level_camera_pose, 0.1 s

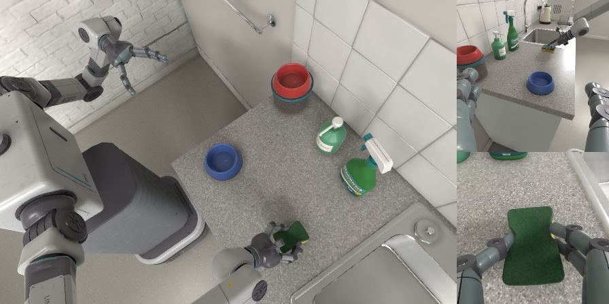R 47 838 52, 67 66 34, 45 0 -89, 43, tips 0 -31 146, 12 28 147, -12 30 147. L -368 617 540, 75 28 -60, -63 3 -77, 126, tips 0 75 145, 12 -74 147, -12 -74 147. Camera 891, -16 91 38, 99 17 0
R512710263567566534545500411043t500500500i500500500m500500500 L408654385575528440437503423126t500500500i500500500m500500500

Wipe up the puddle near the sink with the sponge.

R516708262567565536548500412028t500505499i500498499m500495499
